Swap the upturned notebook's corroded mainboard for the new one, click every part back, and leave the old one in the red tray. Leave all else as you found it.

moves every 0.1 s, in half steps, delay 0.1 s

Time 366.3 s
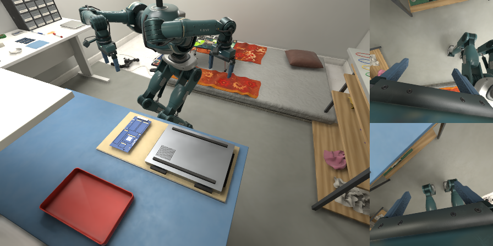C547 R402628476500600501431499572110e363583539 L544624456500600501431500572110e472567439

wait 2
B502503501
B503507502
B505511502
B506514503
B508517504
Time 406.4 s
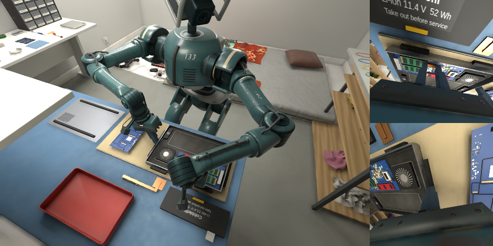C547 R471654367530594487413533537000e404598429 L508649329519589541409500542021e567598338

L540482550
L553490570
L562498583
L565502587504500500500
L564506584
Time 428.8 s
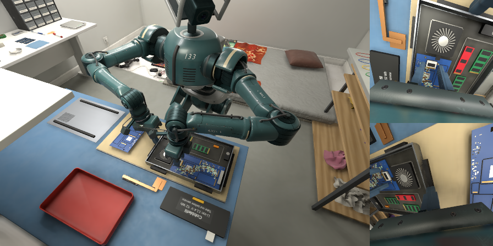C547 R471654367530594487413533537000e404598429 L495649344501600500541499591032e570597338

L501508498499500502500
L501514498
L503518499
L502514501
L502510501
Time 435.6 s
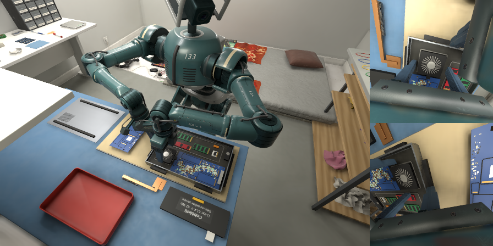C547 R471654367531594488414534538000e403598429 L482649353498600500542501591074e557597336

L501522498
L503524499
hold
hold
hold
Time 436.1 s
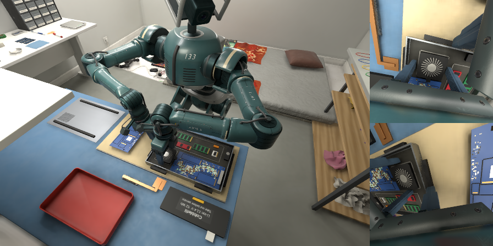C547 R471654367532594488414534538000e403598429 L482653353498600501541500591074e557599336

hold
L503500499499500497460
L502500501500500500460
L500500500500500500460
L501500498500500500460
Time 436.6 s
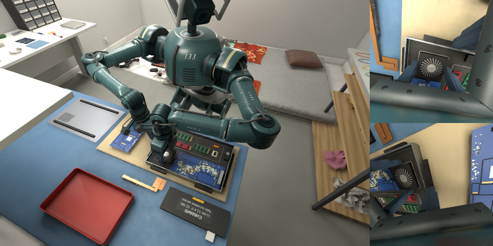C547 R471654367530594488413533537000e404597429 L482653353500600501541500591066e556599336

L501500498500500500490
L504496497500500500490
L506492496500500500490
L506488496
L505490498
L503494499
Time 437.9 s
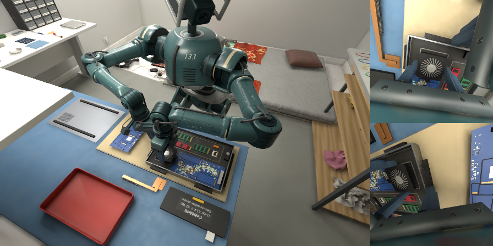C547 R471654367531594487413533537000e403597429 L483650352500600501541499591065e557597336

R456460521500502500530 L455482501
R444454529502504501500 L432486503
R434458539504508502500 L416492504
R428472548506518505500 L408500502497500501500
R427484551509528509500 L410508503e413496516
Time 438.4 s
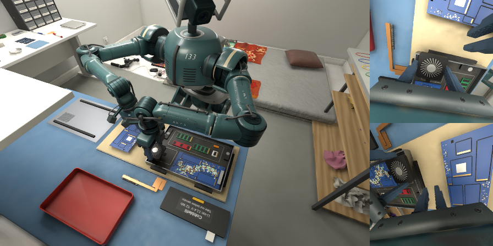C547 R459644374530594487414533540021e395593440 L469646353500600501541499591065e543596336

R425492555510532511500e468478567 L426518502
R420496559510532511500e471480570 L446528501
R420496561511532510500e475484570 L473534500
R420496561513532511500e480486570 L492534498
R422498560513532511500e483490567 L501526498
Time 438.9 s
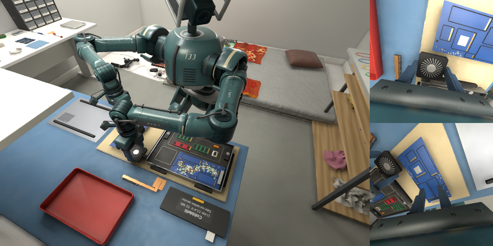C547 R438641389518598488427521565030e386588459 L452651354500600500541500591065e526597340

R422498560511532510500e487492569 L503518499
R421496562511532510500 L500508500
R421496562513532511500 L500504500500500500510
R427496556511528510500 L500500500500500500509
R434498550509526509500
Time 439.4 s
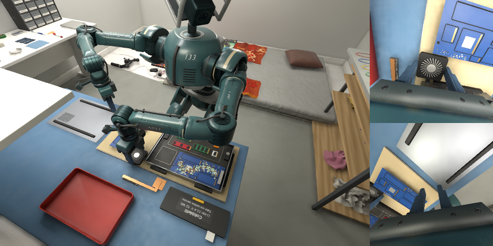C547 R417641406506600495448508585030e383587477 L452655354500600500541500591065e527599340

R453498537507520508500
R470498525506512505500
R485498513503506504500
R494500504
R498500499500500500500
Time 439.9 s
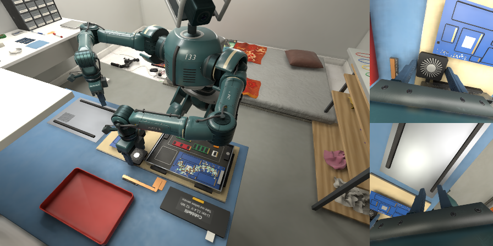C547 R405640415500600500462500593030e383587486 L452655354500600500541500591074e527599340

R500500500
hold
hold
L499500502
L497500501
hold
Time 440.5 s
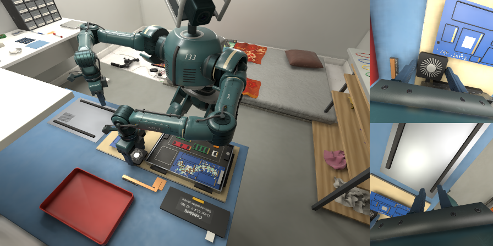C547 R405640415500600500462500593030e383587487 L452655354500600500541500591074e527599340

L500500500
hold
hold
L500488500
L503474499
L512462497
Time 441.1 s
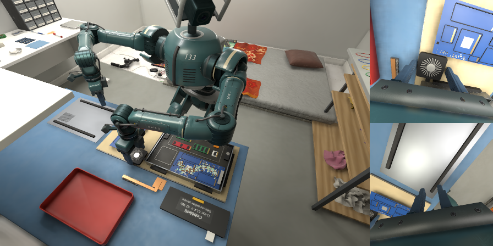C547 R405640415500600500462500593030e383587487 L452654354500600500541500591074e526599340

L528456492500500500490
L558462481
L584476474e584486483
L597488469e596492486
L602496469e604500492
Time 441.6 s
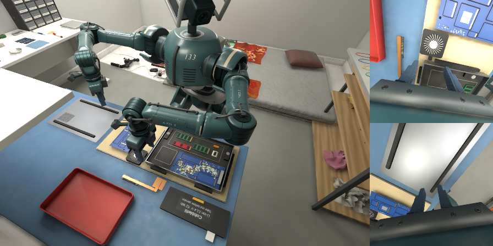C547 R405640415500600500462500593030e383587487 L466645349500600500541500591064e538595337

L604500468e605506499
L602500467e603502507
L602502467
L602502469
L604500468
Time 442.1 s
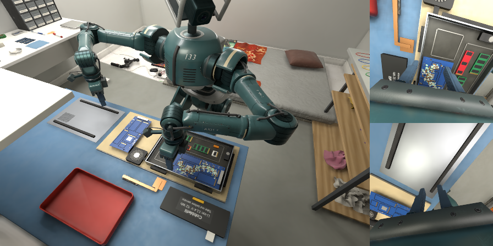C547 R405640415500600500462500593030e383587487 L497645339499600499541501591064e573596339

L602500469503500499500
L602502467
L600502468
L596506471
L584510474
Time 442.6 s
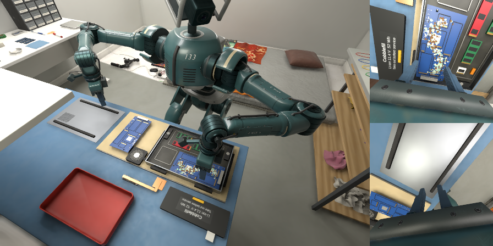C547 R405640415500600500462500593030e383587487 L521645331500600500541500591064e593597348

L558516481
L535520488
L513514495
hold
hold
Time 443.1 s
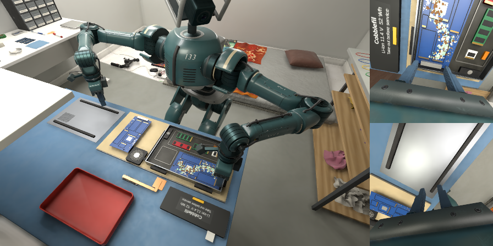C547 R405640415500600500462500593030e383587487 L532648328500600500541500591064e603598356

L500500500
hold
L500504500
L499506502499498497500
L499510502
L500514500500500500500
L500512500
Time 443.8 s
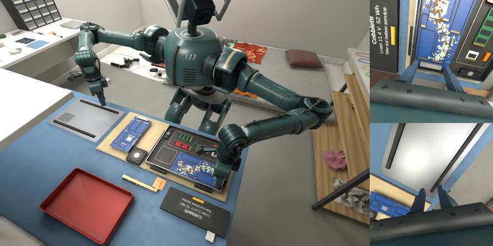C547 R405640415500600500462500593030e383587487 L532650328501600500540500591064e602598355

L500508500
hold
L500502500
hold
hold
L500500500500500500460
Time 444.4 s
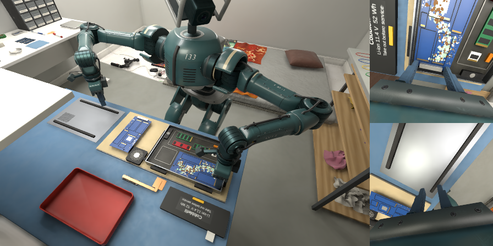C547 R405640415500600500462500593030e383587487 L532652328501600500541500591064e602599356

L500500500500500500460
L500500500500500500460
L500500500500500500490
L500498500500500500490
L500490500500500500490
L498478499
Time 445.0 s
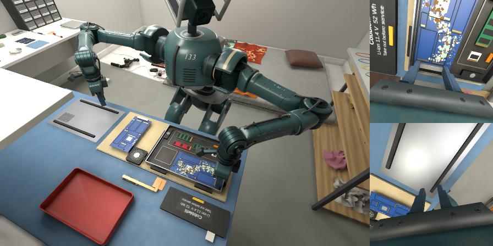C547 R405640415500600500462500593030e383587487 L532652328501600500541500591055e602599356

L493464497
L481456489500498500500
Re500500500 L454464471500496500500e455488465
L430478457500494500500e430486451
L416490448500494500500
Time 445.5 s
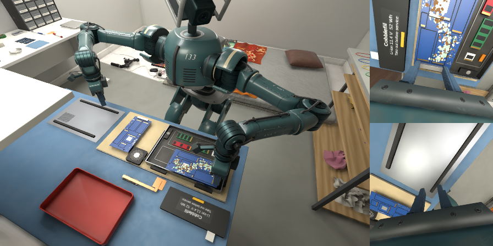C547 R405640415500600500462500593030e383587487 L527643325501600500539500592055e597597351

L412496447499496502500
L411498446499496502500
L411498446497494501500
L411500446497494501500
L413500445499496502500
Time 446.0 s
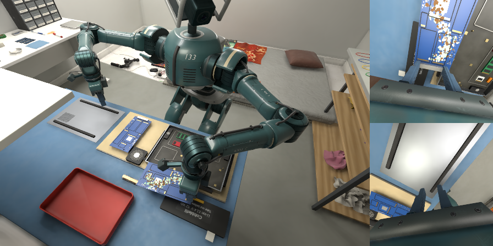C547 R405640415500600500462500593030e383587487 L504642311501600501534499594055e573596339

L413500445499496502500e400492487
L412500447497494501500e393490495
L420506450e394494502
L432514456497496501500
L455520469
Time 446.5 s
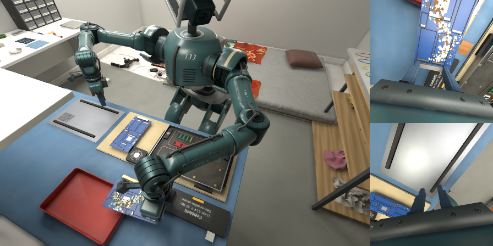C547 R405640415500600500462500593030e383588487 L481643297502600501530499595055e544594336

L478526485
L493518492
hold
hold
hold
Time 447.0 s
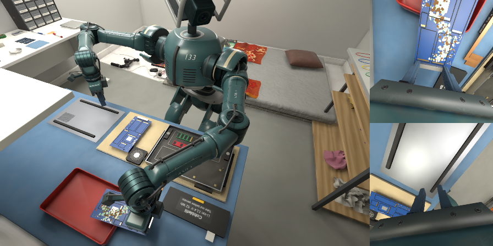C547 R405640415500600500462500593030e383587487 L474647293501600500529500596055e534596338

B500499499
B502497489
B505492472
B508488459
B508487456
B507490465
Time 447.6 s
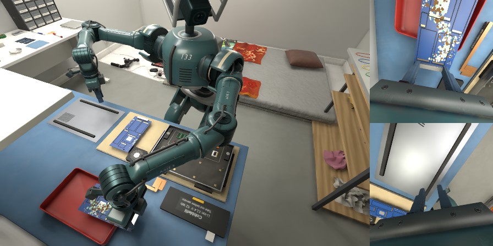C547 R399640423500600500469500595030e382587496 L459648297501600500536500593055e522596337

B503496483
hold
hold
hold
hold
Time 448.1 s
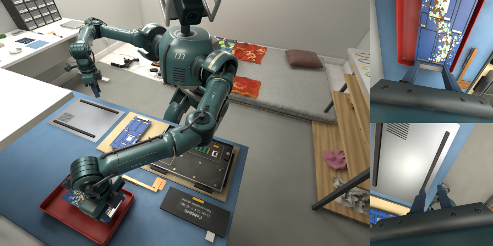C547 R394640430500600500475500597030e381587505 L446647300501600500541500591055e511596337

hold
hold
L500514504500498500500
L498530508
L499538506502498501500
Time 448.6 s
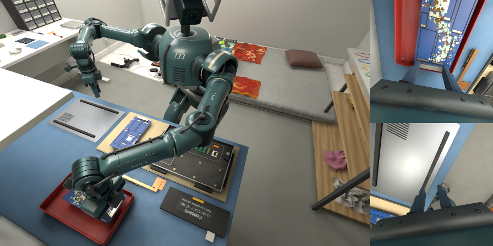C547 R394640431500600500475500597030e381587505 L445650301501600500541500591055e512596336

L499536502
L500528500
L500516500
L500508500
L501504498498500499500
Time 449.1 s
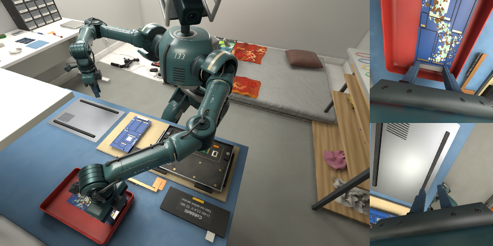C547 R394640431500600500475500597030e381587505 L445657302500600501540499592055e512601336

hold
hold
L501502498498500499510
L501502498498500499509
hold
L500498500
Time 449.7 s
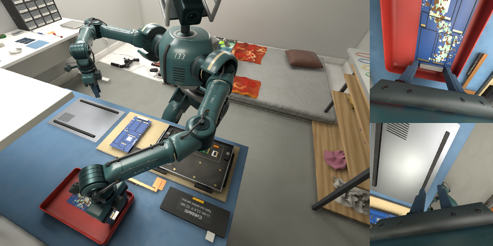C547 R394640430500600500475500597030e381587505 L445657302501600501540499592064e512601336

hold
hold
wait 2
L500490500
L499476502
L499458506500496500500
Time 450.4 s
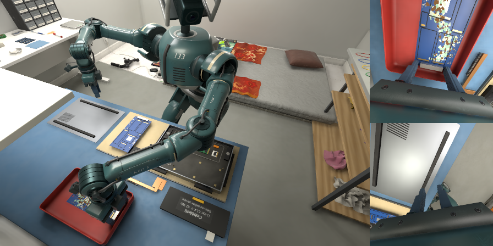C547 R394640430500600500475500597030e381587505 L445656302501600500540499592064e512600336

L499450515500488500500
L495456547500474500500
L494472581500460500500e527486491
L491486602500456500500e526490492
L493496607502456501500e520496494
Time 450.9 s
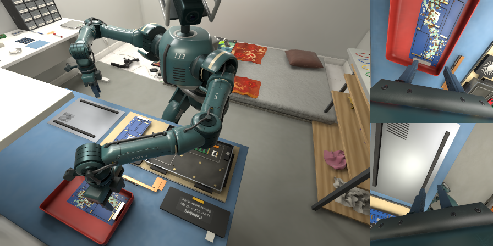C547 R394640430500600500475500597030e381587505 L445646312501600500523500597064e516596335

L492502609502458501500
L490500608502460501500
L491502611502460501500
L491502611503460499500
L491502611503460499500
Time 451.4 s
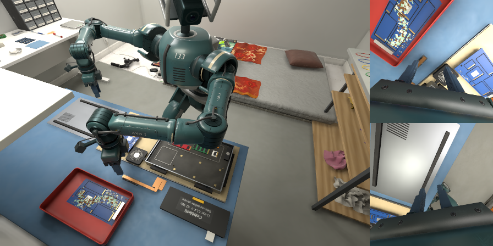C547 R394640431500600500475500597030e381587505 L443645340500600499484501599064e518596334

L491502611500460500500e469496509
L492502609500460500500e463492513
L492500609502458501500e456494517
L492502609502458501500e453498519
L490498608500460500500
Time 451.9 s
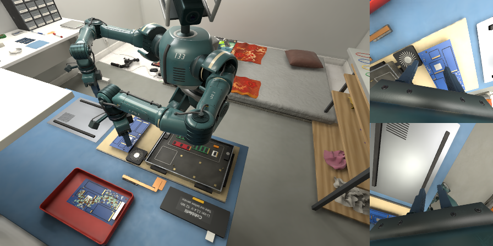C547 R394640431500600500475500597030e381588505 L441645370501600500449501586064e509595337

L492500609500460500500
L491502607500458500500
L493504599502458501500
L493506588502460501500
L496512564500476500500
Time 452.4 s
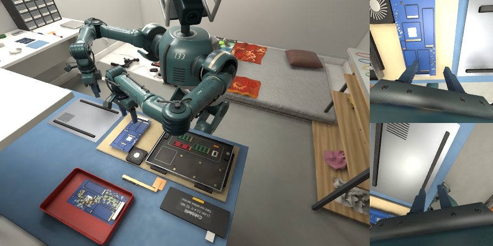C547 R394640431500600500475500597030e381587505 L439645399501600500420501561064e493594346

L497516539500492500500
L498510517
hold
L500500500
hold
B499500501
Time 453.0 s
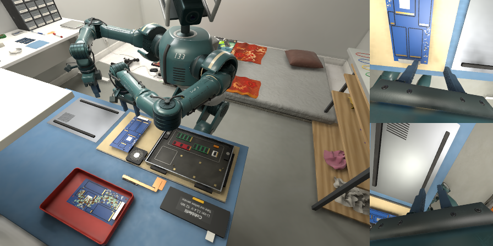C547 R394640430500600500475500597030e381587505 L439647409501600500414501552064e487596351

B496503511
B491506528
B487508540
B487508540
B491506527
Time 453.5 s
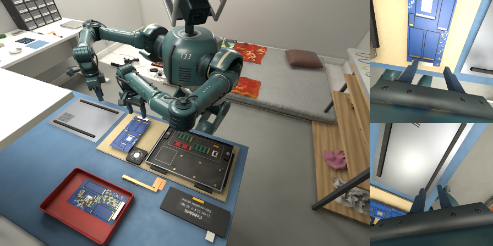C547 R401640422500600500467500594030e382587497 L448647404501600500410501544064e499596350

hold
hold
hold
hold
hold
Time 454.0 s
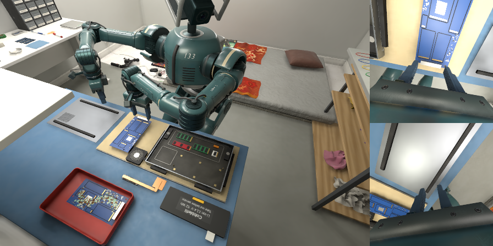C547 R404640419500600500464500593030e383587491 L452647402501600500409501541064e506596351

L500508500502500501500
L501518498
L503520499502500501500
L500516500
L500510500
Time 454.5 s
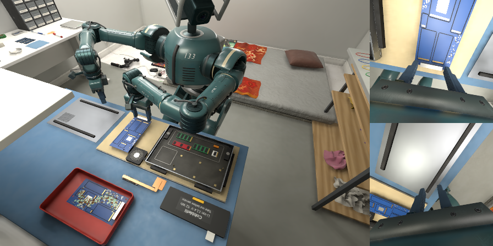C547 R404640419500600500464500593030e383587491 L452651402500600501409500541064e507597350

hold
hold
L500500500
L500500500500500500460
L500500500500500500460
L500500500500500500460
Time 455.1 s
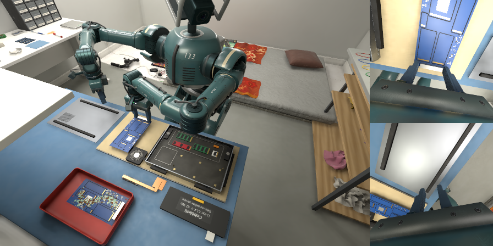C547 R404640419500600500464500593030e383587491 L452651402500600501409500541056e507598350

L500500500500500500490
L500498500500500500490
L500488500500500500490
L501476498
L512468488500508500500
L526464479500516500500
